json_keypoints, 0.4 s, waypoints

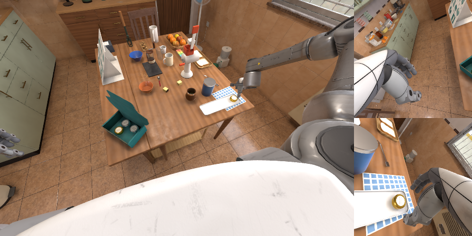R 584 -588 134, -2 -16 -99, 86 -51 7, 67, tips 12 9 134, 25 93 135, 7 92 135, -11 43 71. L 361 438 388, 0 -1 -100, -77 -64 0, 43, tips 14 -21 134, 25 -80 135, 7 -80 135, -11 -81 132. Base. Head -15 58. Camera 120 -19 747, 51 -14 -85, -26 -97 0
{"right": {"points": [586.2, -568.8, 252.0, 546.9, -565.4, 130.6, 621.5, -609.8, 136.4], "thumb": [11.8, 9.2, 133.7], "index": [25.4, 92.5, 135.2], "middle": [7.3, 92.1, 135.4], "ring": [-10.7, 43.4, 71.1]}, "left": {"points": [360.5, 438.9, 508.0, 336.3, 418.0, 388.1, 384.9, 458.3, 387.9], "thumb": [13.7, -21.1, 133.9], "index": [25.0, -80.4, 135.4], "middle": [6.5, -80.4, 135.1], "ring": [-11.1, -81.4, 131.6]}, "base": [0.0, 0.0, 0.000], "head": [-0.261, 1.015]}

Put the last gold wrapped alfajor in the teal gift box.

{"right": {"points": [590.5, -579.0, 252.0, 551.8, -575.3, 130.4, 626.4, -620.2, 136.6], "thumb": [11.6, 9.2, 133.7], "middle": [7.2, 92.9, 135.5]}, "left": {"points": [361.1, 439.9, 507.7, 336.2, 418.0, 388.0, 385.4, 459.0, 387.4], "thumb": [13.7, -21.0, 133.9], "index": [25.0, -80.9, 135.3], "middle": [6.4, -80.9, 134.9], "ring": [-11.1, -81.3, 131.5]}, "base": [0.0, 0.1, 0.000]}
